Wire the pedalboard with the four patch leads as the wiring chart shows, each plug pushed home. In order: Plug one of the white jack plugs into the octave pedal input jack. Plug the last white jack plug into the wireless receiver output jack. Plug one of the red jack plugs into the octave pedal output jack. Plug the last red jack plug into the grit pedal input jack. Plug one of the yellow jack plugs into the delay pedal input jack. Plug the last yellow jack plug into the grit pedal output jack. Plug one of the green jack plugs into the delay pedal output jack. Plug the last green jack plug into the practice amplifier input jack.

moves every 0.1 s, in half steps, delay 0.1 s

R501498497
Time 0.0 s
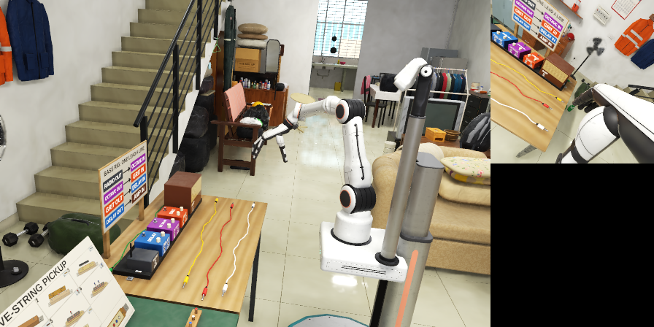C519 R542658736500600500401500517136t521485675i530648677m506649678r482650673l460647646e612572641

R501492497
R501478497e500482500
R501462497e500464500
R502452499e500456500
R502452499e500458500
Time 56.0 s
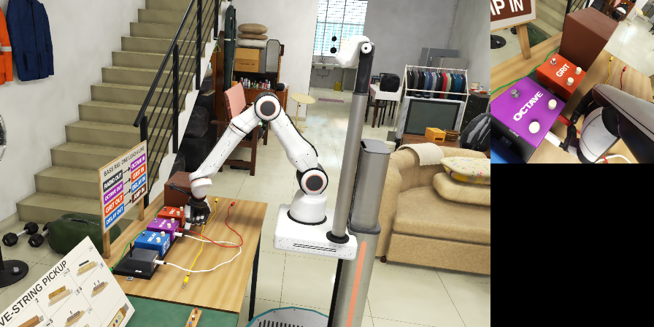C519 R447720633482594470506531595000t525553654i526578656m509564589r486561580l469560572e525568621

Rt501513494i502488494m500500503r500499502l501499502
R497498499t501504498i500498498m500498510r500496505l501498505
Rt500497500i497505500m500499510r500498508l502496508
R501500497t500496500i499506500m500499507r500499506l501497509
Ri499505501m500500503r500500504
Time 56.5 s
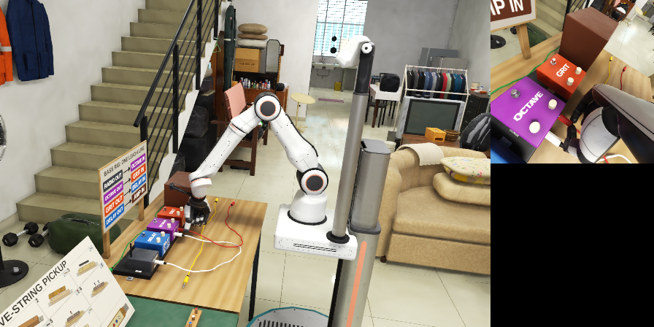C519 R447720633482594471506531595000t524551654i526582656m509562599r486558587l470556579e524568621

Rm500500503r500500503l500500504
Ri500500501m500500503r500500503
Ri500499500m500500503r500500503
Rt500498500i500502499m500500503r500500503
R505498501
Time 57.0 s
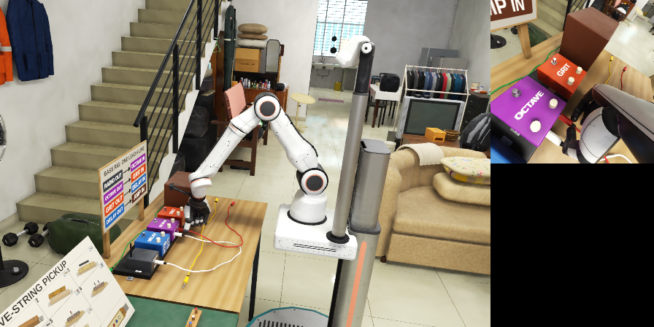C519 R447720633483594471505531595003t524549654i525585657m509561603r486558592l470555584e524568620

R507498500t500498500r500500501
R507498500
hold
R507500500
R509500499t500503500i500498500
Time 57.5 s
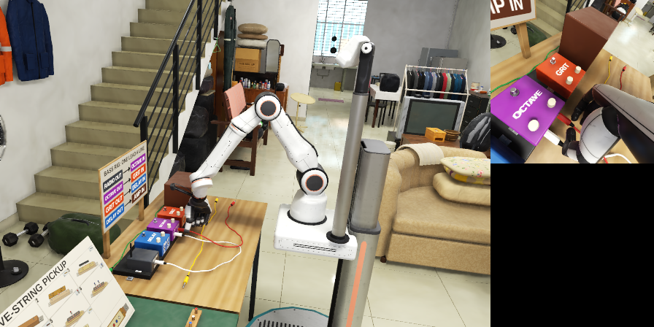C519 R448720633483594471505531595007t524547654i525587656m509562605r486558594l470555585e525568620

Rt500506500i500496500
R501498502i500496500
Ri500496500
R500498500t500502500i500495500
R500498500t500502500
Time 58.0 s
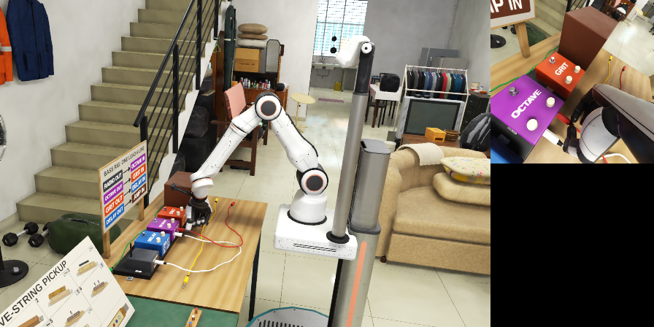C519 R448720633483594471505531595000t524552654i525583656m509562605r486558594l470555585e525567620

R498498501t501503500i501495500
Rt500504500i500498500
R498498501t501502499i501497499
R496496500t502509495i502490495m500500497r500500497l500501497
R494496501t503516492i503484491m500499495r500500496l501500496
R493496500t503518490i503482489r500500496l501501496
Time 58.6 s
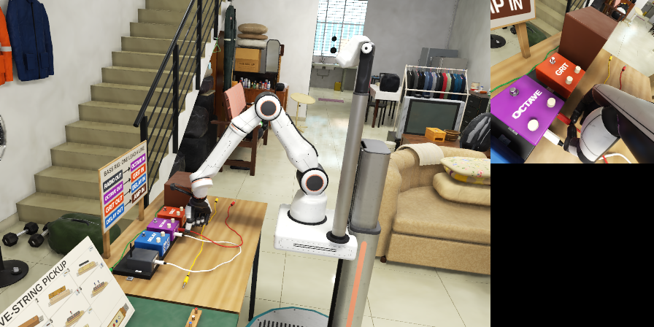C519 R448720633483594471506531595000t524554654i526579657m509562604r486558593l470556584e525568620

R491498501m500500495r500500496l501501496
Rt503517491m500500495r500500496
Rm500500496r499501496l500501497
Rm500500496r499501496l500501497
Rm500500496r500501496l500501497
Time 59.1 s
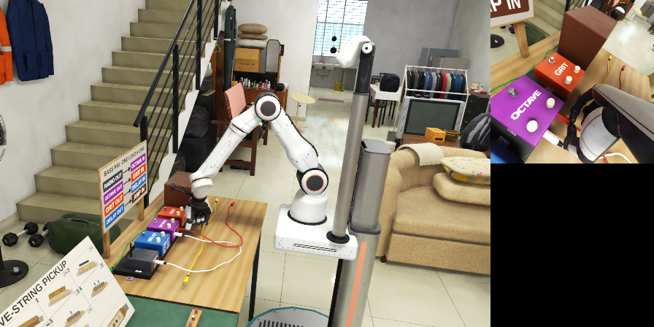C519 R448720633483594471507531595000t525555654i530578656m509561596r486558586l470557578e524568620

hold
R484492500m500501497r500501497l500501497
R482490501
R481492500m500502498r499502498
R482494497
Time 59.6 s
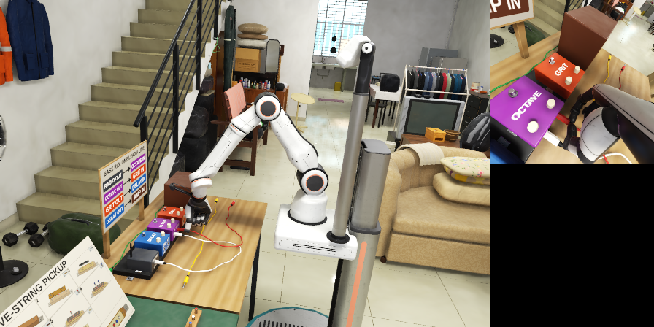C519 R448720633483594471507531595000t525555654i530578656m509562591r486559581l469559573e524568621

R482496497
hold
R482498501
R483498503
R483496503
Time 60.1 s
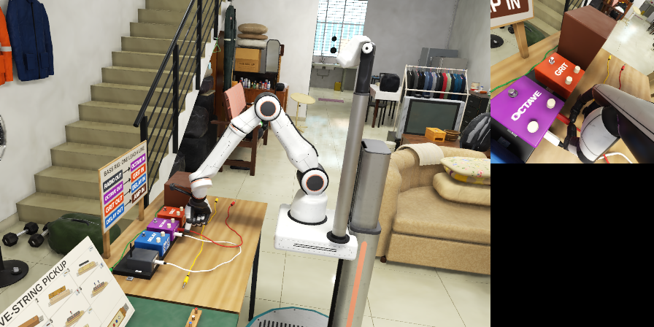C519 R448720633483594471507531595000t525555654i530578656m509563590r486560580l469559573e524568620

R483494503
R482490501
R483490499
R487494498
R493496500
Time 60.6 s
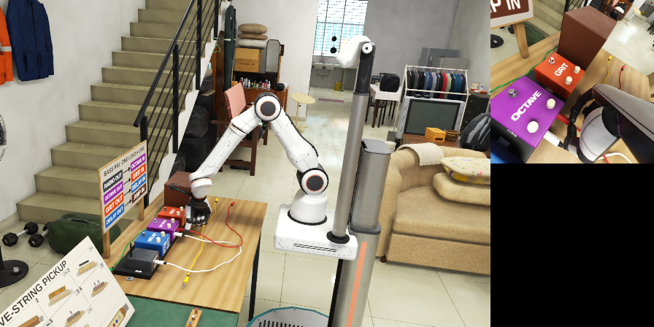C519 R448720633483594471507531595000t525555654i530578656m509563590r486560580l469559573e524568620

R496498498
hold
R493498500
R487496501i499483490m500501499r500501499
Rt501512494i499487493m500500503r500500502l501499502
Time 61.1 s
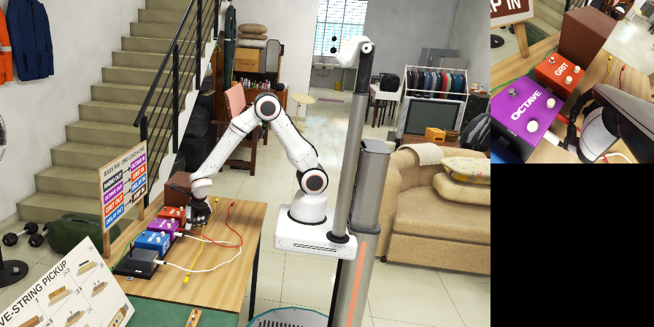C519 R448720633483594471507531595000t525555654i530578656m509563590r486560580l469559573e524568620

R490496499t500502498i497497497m500498510r500498509l502496504
R493496500t499495500i496505500m500499510r500498507l501497510
R496498500t500495501i498507501m499500509r500498510
Rt500495501i498506501m499500507r500499507l500500506
Rt500498501i498504501r500499504
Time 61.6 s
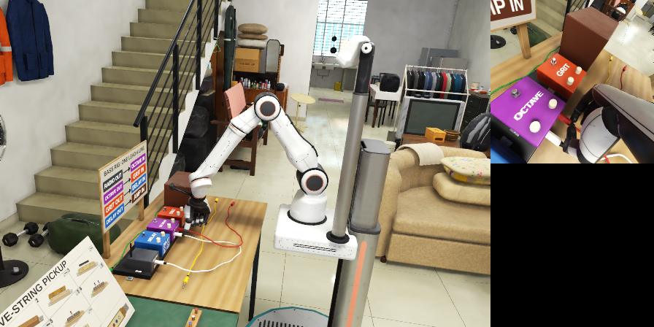C519 R447720633482594471506531595001t524550654i526583657m509562601r486558591l470556582e524568620

Ri499500500r500500502l500500502
Rm500500501
R503496501t500498500i500501500
R503492501t500493500i499506500l501500500
R504488500
R513474502
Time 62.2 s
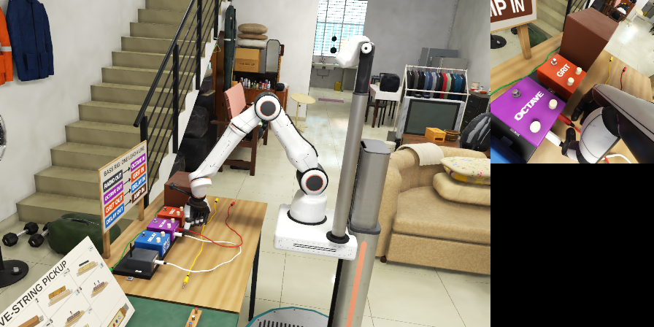C519 R447719633483594471505531595009t524545655i525589657m509562605r486557594l470556585e525568621

R523460507500502500500
R537448519502510499500
R548446534502520496500
R548456544502528496500
R542470550504534495500
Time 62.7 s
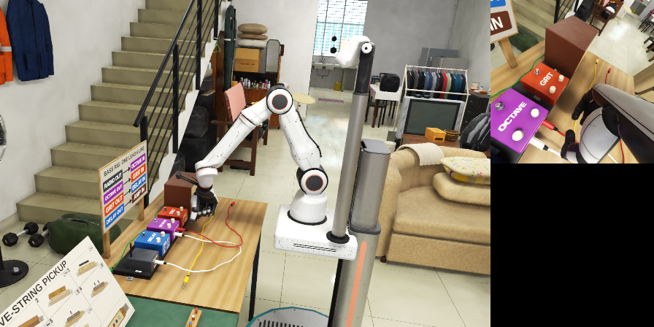C519 R456707639480595474516529594013t524542655i524591657m509562605r486557594l470556585e535561621

R535480554505536492500
R528484558505536492500
R527490561506536494500
R526494562506538494500
R524494563506536494500
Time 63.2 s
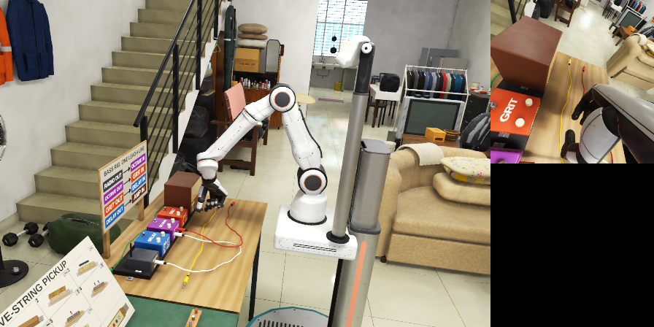C519 R464703654478596485547524585013t524542655i524591657m509562605r486557594l470556585e539559625

R522496564506536494500
R524500563508536493500
R524502563506538491500
R521502562506538494500
R524502563506536494500
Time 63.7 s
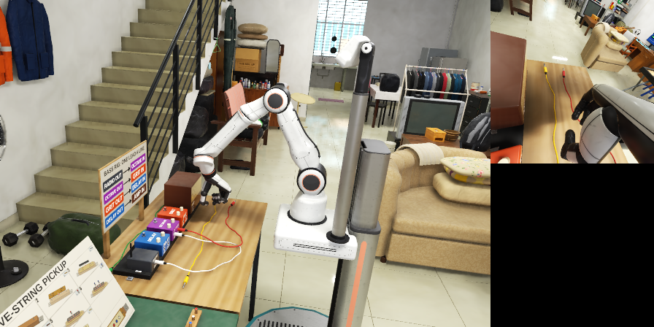C519 R470702672481598497575517564013t524542655i524591657m509562605r486557594l470556585e534562631

R526502562506536494500
R526504562506536494500
R526506559506536494500
R526506559506536494500
R527508561508536493500
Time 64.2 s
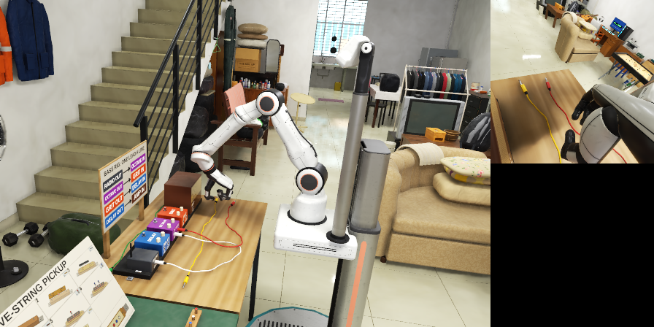C519 R477704689486599507593511535013t524542655i524591657m509562605r486557594l470556585e529567639

R529510560506536494500
R528510558507536496500
R528512558507534496500
R527514556506534494500
R527518556506536494500
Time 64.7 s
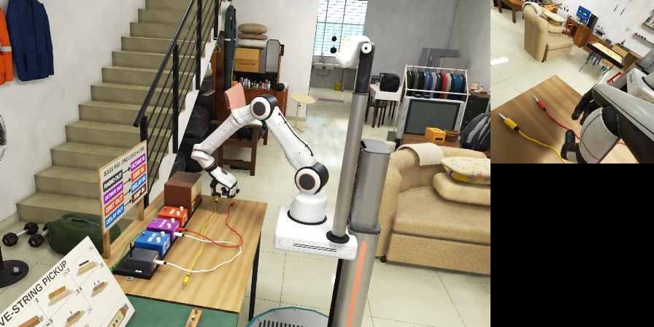C519 R485707706495599515600504502013t524542655i524591657m509562605r486557594l470556585e524574650

R527522556506534494500
R526526554507532496500
R523530549505528497500
R520534544503522498500
R512532532503514498500
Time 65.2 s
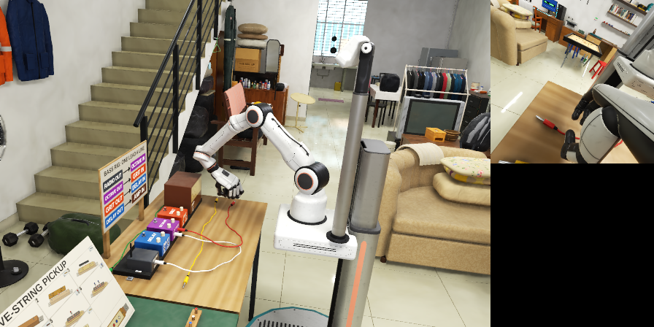C519 R492714721506598519596500472013t524542655i524591657m509562605r486557594l470556585e520586663

R510526520
R505516509
R503504501501500502500
hold
hold
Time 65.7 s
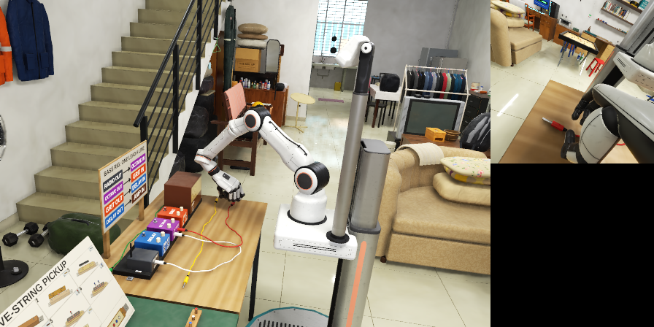C519 R494719725507598520594500467013t524542655i524591657m509562605r486557594l470556585e518592668

hold
hold
R501498497
hold
R501498497
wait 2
R508512514t500502500i500498500
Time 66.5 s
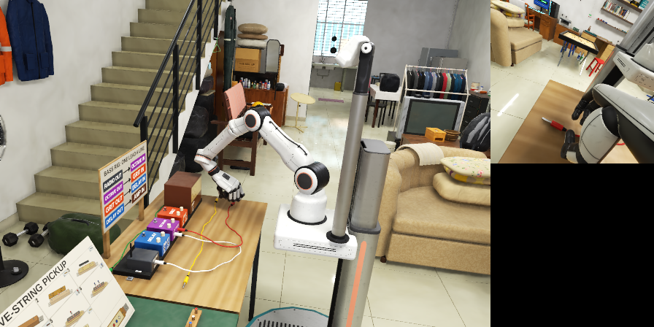C519 R494719725507598520594500467013t524542655i524591657m509562605r486557594l470556585e518592668

R513526529
R514538531
R511538522t500503499i500496499
R506532510t500504499i501494499
R505522504t500504500
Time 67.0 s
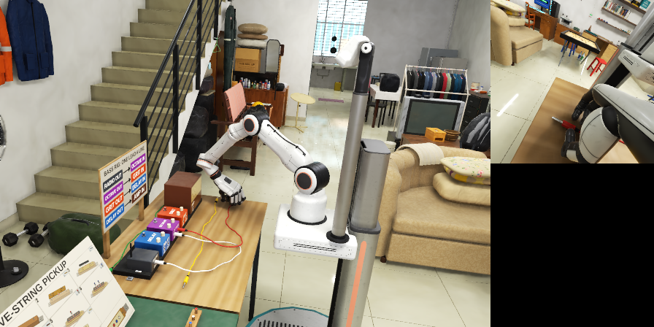C519 R496728731508598519594499467009t524545654i525588657m509562605r486557594l470556585e517598672

R503512501i501495500
Rt500502500i500495500
Rt500502501
Rt500503500i499500500
Rt500501499i500498499m500500499r500500499l500500499
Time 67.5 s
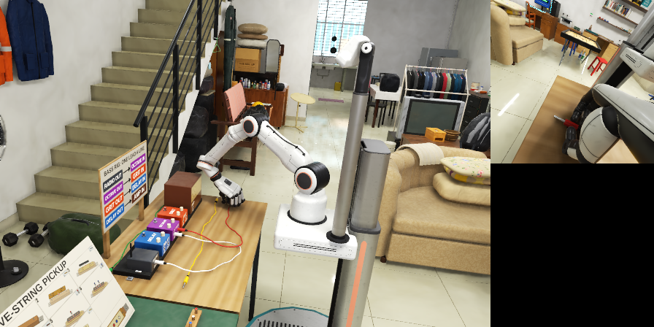C519 R496730731507598520594500467002t524549654i526582656m509562605r486557594l470556585e517600673

Rt501503498i501494497m500500496r500500496l500500496
Rt501507497i502491496m500500495l501500496
R503490498t502513494i503487493m500500495r500500496l501501496
R501476495500498500500t502516493i503486492m500500495r500500496l501501496
R499460482498494501500t502515494i502486493m500500496r500500496
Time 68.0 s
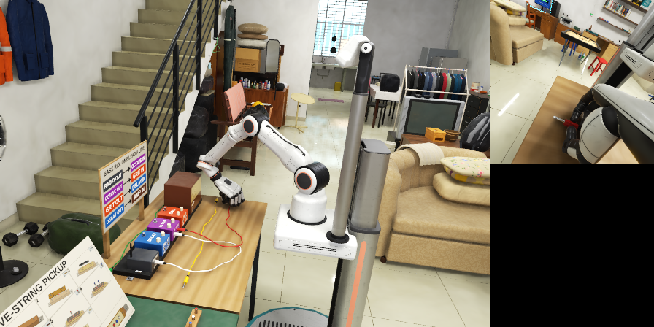C519 R496729731507598520595500467000t525550653i527580655m509562599r486557589l470556580e517599673

R494452466499488503500t501510497i501490496m500500496r500501496l500501497
R489452458499478503500t501507498i501493497m500500496r500501496l500501497
R485456453498470504500t501509497i501491496m500500496r500501496l500501497
R484462451496466505500t502511495i502489494m500500496r499501496l500501497
R483468449496466505500t502513494i502487493m500501497l500501497
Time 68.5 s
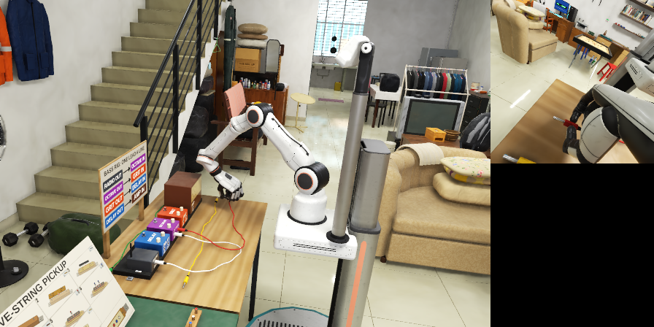C519 R493717721500598519599503487000t524551654i526580656m509562592r486558583l470558575e520586664

R483474449497466502500t502515493i502485492m500502498r499502498l500501498
R482478448497466502500t502516492i502484491m500502498
R480480447496466505500r500502499
R480482447496466505500t503518492i504483491r500502499
R481486446496466505500
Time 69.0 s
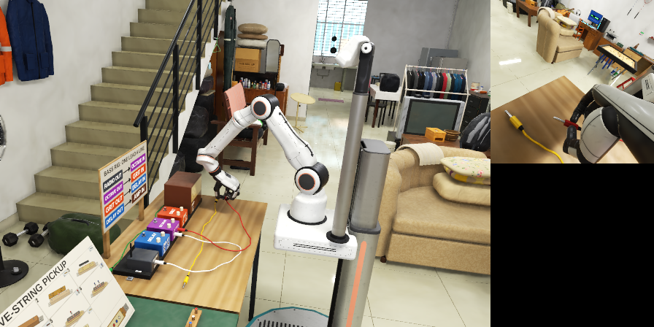C519 R487711707490598514598507520000t524551653i526579656m509564589r486560580l469559572e525574651

R481488446496466505500
R482490443497464507500
R482492443495464508500
R483496445496466505500
R483498445496466505500
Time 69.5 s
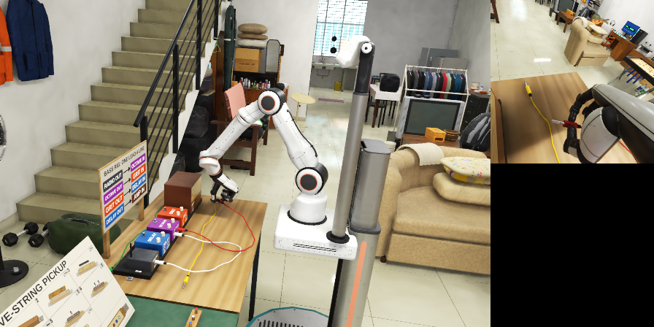C519 R480709691481598506585513551000t523552654i531579656m509564589r486561580l469559572e530566641

R485500444496466505500
R485502444494466506500t505517491i498483490
R483504445494466506500
R483506445496464505500
R484508447497464507500
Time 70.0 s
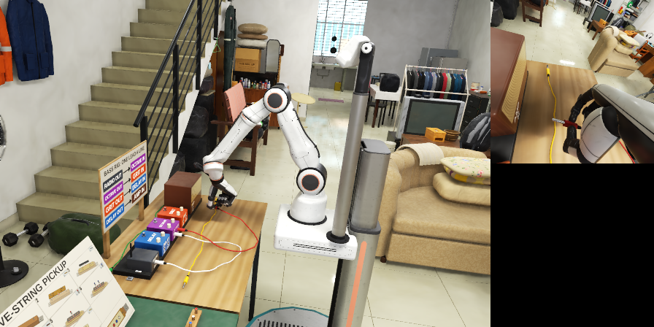C519 R475710676477597496563518575000t524551654i529579656m509564589r486561580l469559572e535562633

R481510446495464508500
R478512448494466506500
R475512452496466505500
R472516454497464507500
R467520457495468508500
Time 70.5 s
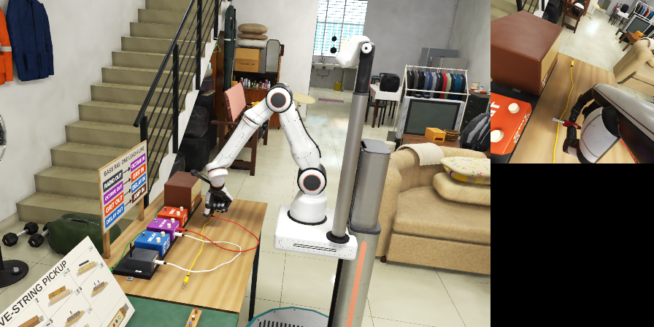C519 R468714661476596485533523592000t524551654i529579656m509564589r486561580l469559572e536561628

R458522465496476505500t505518491
R453522472498482504500
R461516482
R473510493498498501500
R486504499t505516492i500484491
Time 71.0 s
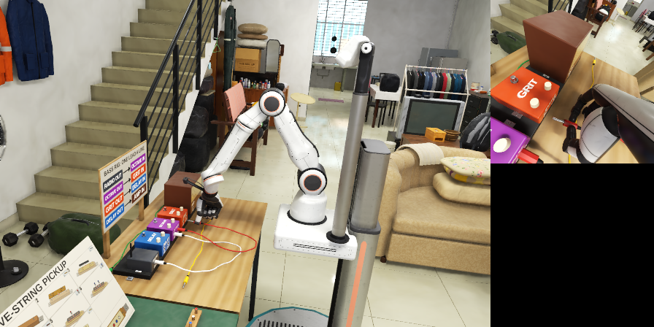C519 R457719652476595479516526595000t525551654i529579657m509564589r486561580l469559572e530564627

R494500501t505514493i500486492r500500499
Rt504510496i499490495m500500499r500501498l500501499
Rt502508497i499492496
Rr499500500
Ri501493496m500500501l501500501
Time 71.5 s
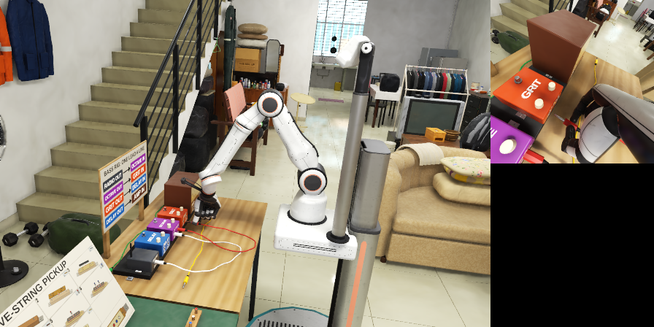C519 R456720652476595478516526595000t527551654i526580657m509564588r486562578l468560571e528566627

hold
R503498501501498502500
R501498502501494502500
R500498504501486502500
R499498505500486500500t501508497i502492496l500499500
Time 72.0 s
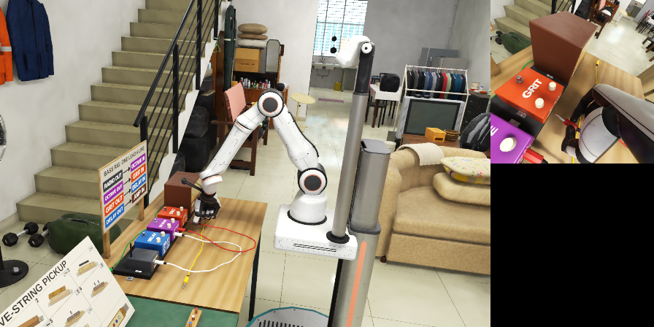C519 R456720652476594478512526596000t527551654i526580657m509564589r485561579l469560572e528565627

R500498504500492500500t501509496i502491495
R498498501t501511496i502489494
Rt501508497i501492495l501500500
hold
Rt501508497
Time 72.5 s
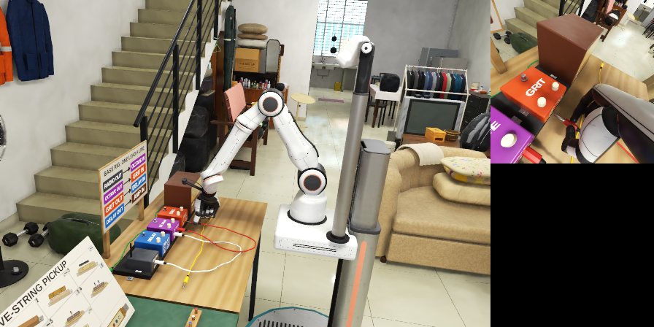C519 R455720653477595476507526596000t527551654i526580657m509564589r485561579l468559572e529565628

hold
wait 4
R502498503
hold
R503498501
R502498499
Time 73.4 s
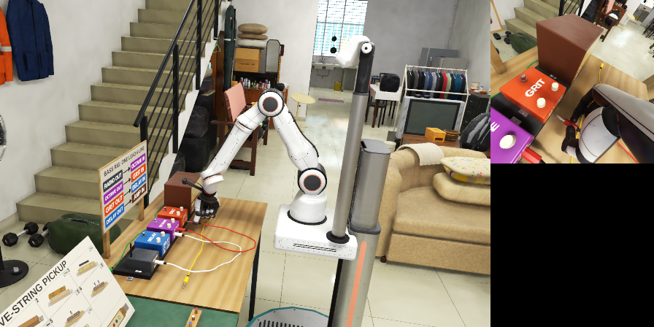C519 R455720653477594476507526596000t527551654i526580657m509564589r485561579l468559572e529565628

hold
R497498499t500508497
R493498500
R489498502
R489498502
R492498502
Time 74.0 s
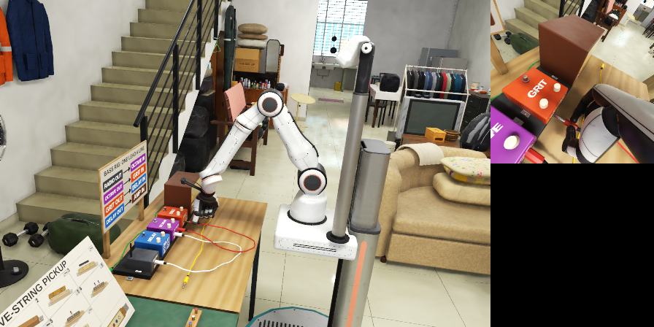C519 R453720653477595477507526596000t526551654i526580657m509564589r485561579l468559572e528566628

R492498502
hold
hold
hold
R494498501
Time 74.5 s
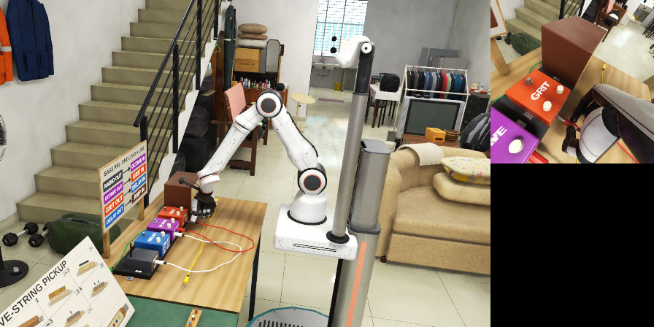C519 R452720654477595476507526596000t526551654i526580657m509564589r485561579l468559572e527566628

R487498501
R485498502
R487498501t500506498i501493497
R491498501498500501500t501502499i501498499
Rt502499500i500501500l500500501
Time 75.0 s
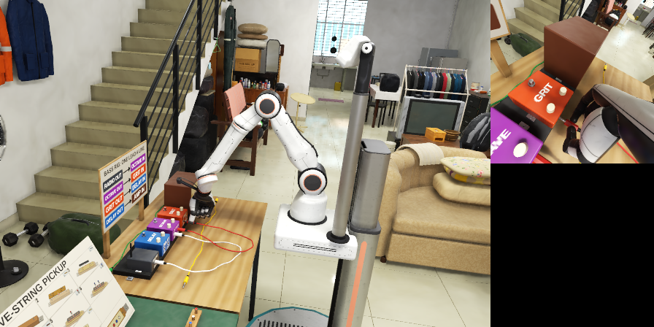C519 R449720654477595476507526596000t524551655i526580657m509564589r485561579l468559572e526567628

R497498502500500500500t502499500i500501500l500500501
Rt501498500i500502500l501500500
R504500500t500498500i499503500l501500500
R508500498t500496500i499504500
R527500495t500496500
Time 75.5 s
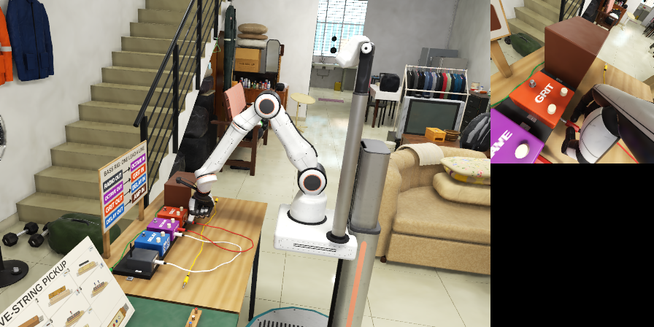C519 R449720654477594476508526596005t526548655i525584657m509564589r485561579l468559572e526567628

R543500493t499504500i501496500m500498517r501496514l502496513
R532498495t499507500
Ri501495500
R500500500t499504500i500494500r500500503
R498500501t500500499i500497498
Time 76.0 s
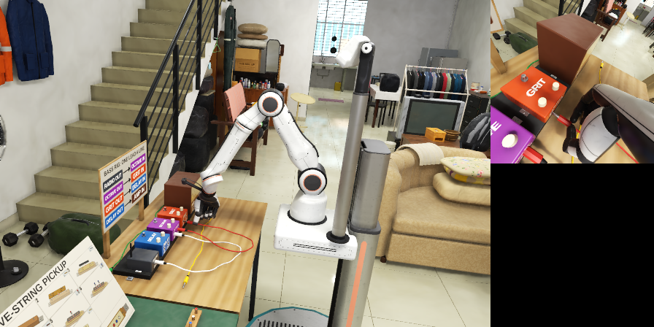C519 R455720653477594476508526596000t525552655i526581657m509562605r486557593l470555585e528565628

Rt501505497i501494496m500500496r500500497l500501497
R496498500t502509495i502491494m500499495r500500496l501500496
R491498501t502512494i502489494r500500496l501501496
R484498500t502513493i502488493m500500495r500500496l501501496
R479496501t503515492i503487493m500500495r500500496
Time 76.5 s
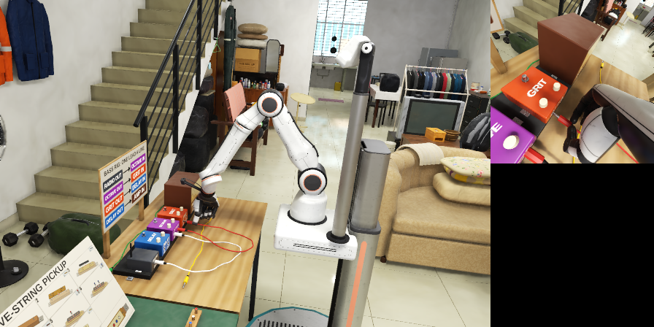C519 R454720653478595476508526596000t524552654i526578655m509561601r486557589l470556581e528566628

R478494502t504517491i503486492m500500496r500501496l501501497
R485496502m500500496r500501496l500501497
R487498501m500500496r500501496l500501497
R488498500m500500496r499501496l500501497
Rm500501496l500501497
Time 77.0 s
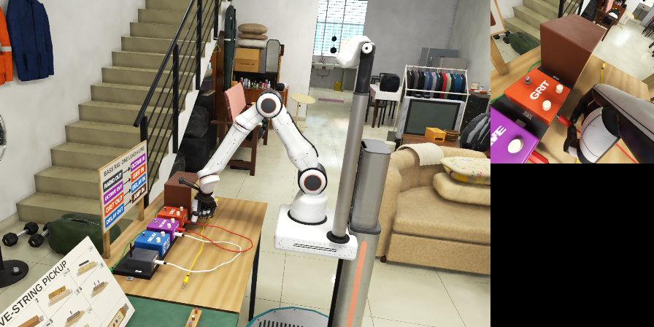C519 R452720653478594476508526596000t523552654i527578655m509562593r486558583l470558575e527567628

hold
Rm500502498r500502498l500501498
hold
R484494500
R479492501
R479494501
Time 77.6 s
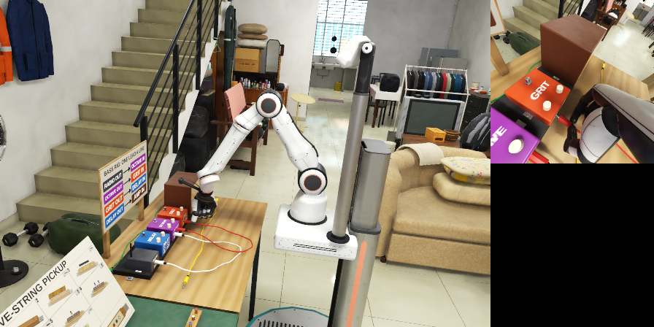C519 R451720653477594476508526596000t523552654i527578655m509564589r486560579l469560572e527567628

R485498498t504518491i503483491r499501500
R491498496
R492500498
R493502500
R492502502
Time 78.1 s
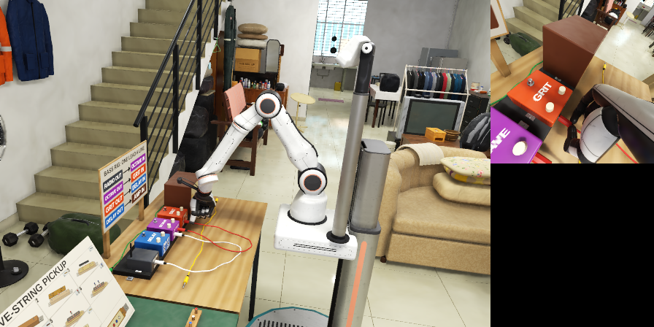C519 R450720654477594476508526596000t523552654i526578655m509564589r485561580l469560572e526567628

R492500502
R494496501
R493494500
R493494497
R498498497
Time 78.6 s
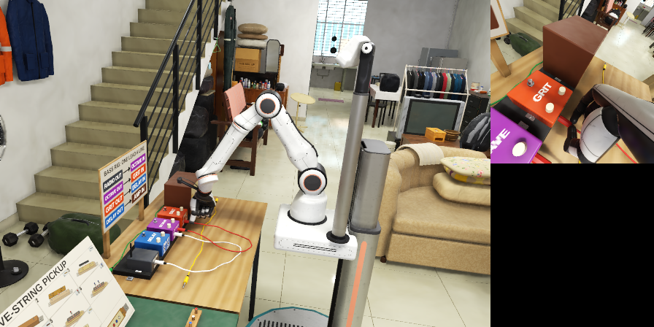C519 R450720654477594476508526596000t523552655i526578655m509564589r485561580l469560572e526567628

R505502497
R508502498
hold
R502500499
R497500499
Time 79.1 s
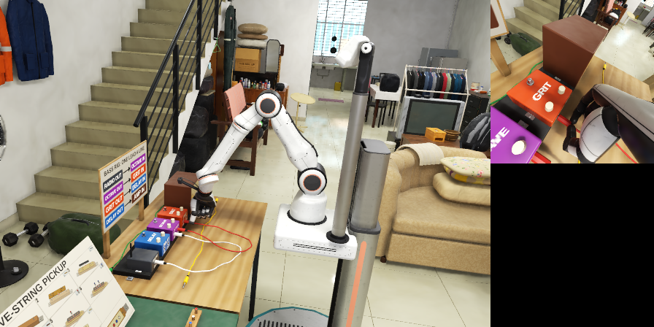C519 R450720653477594476508526596000t525553654i526578655m509564589r485561580l469560572e526567628

Rt501513493i502488494m500500503r500499502l501499502
Rt500504498i501498499m500500506r500499505l502497507
R500498500t499497500i499505501m500496511r501496510l502495508
R502498499t499496500i499506501m499498512r500498511l501498509
R502500499i499506501r500499507l500499505
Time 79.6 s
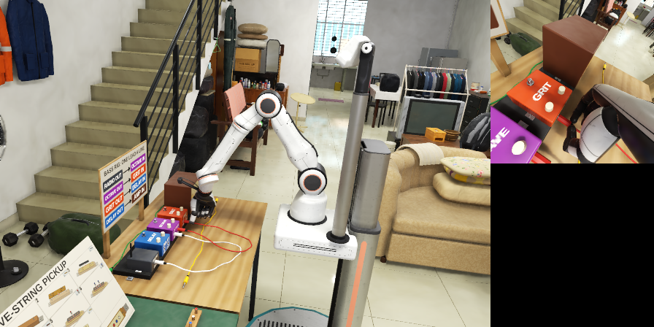C519 R450720653477594476508526596000t524552654i526581656m509561598r486557588l470555580e526567628

Ri500503500m500502505r500500503
Ri500499500r500500502l500500502
hold
R503498501t500497500i499502500m500500501r500500501
R504498500
R507498500i500502500
